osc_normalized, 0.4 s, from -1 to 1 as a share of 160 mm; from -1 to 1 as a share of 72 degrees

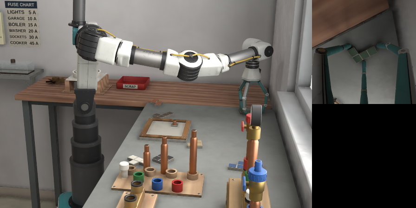R 739 -151 11, 0 -1 -100, 28 -96 0, 83, tips 0 -54 199, 47 27 199, -31 18 199. Base. Camera -22 -1926 645, 17 94 -30, 98 -18 0

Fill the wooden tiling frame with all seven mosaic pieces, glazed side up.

[0.001, -0.001, 0.020, 0.000, 0.000, 0.000, 0.06, 0.000, 0.007, 0.006, 0.000, 0.005, -0.001, 0.000, 0.000, 0.000, 0.000, 0.000, 0.000]
